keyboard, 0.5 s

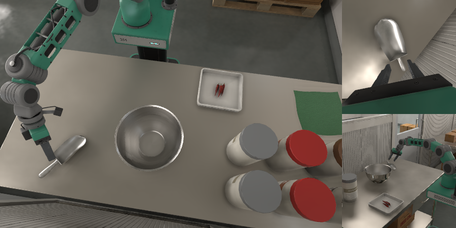R -462 754 154, -5 87 -50, 65 -35 -67, 55. Camera 836, 1 92 38, 100 -1 0

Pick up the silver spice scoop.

> a4 f46 s37 k1 q4 j6 x7
